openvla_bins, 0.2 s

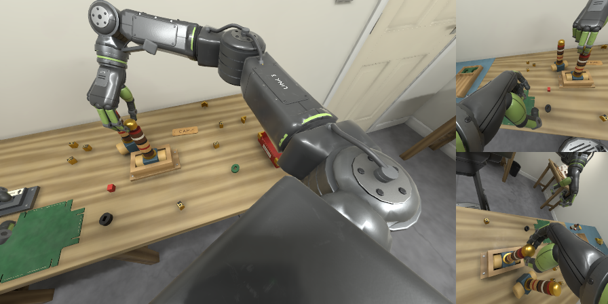R -274 -82 468, 0 60 80, -32 76 -57, 23, tips 15 28 124, 23 67 125, 6 64 125, -10 43 56, -22 42 51. L -382 107 305, 29 34 90, 66 61 -44, 29, tips 16 -16 107, 16 -77 108, 6 -44 74, -10 -40 66, -21 -39 59. Base. Head -41 53. Camera 546, 0 -60 -80

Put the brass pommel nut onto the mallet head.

128 130 131 128 128 128 22 128 128 128 128 128 128 128 128 128 128 128 128 128 128 128 128 128 128 128 128 128 78 128 128 128 128 128 128 128 128 128 128 128 128 128 128 128 128 128 128 128 128
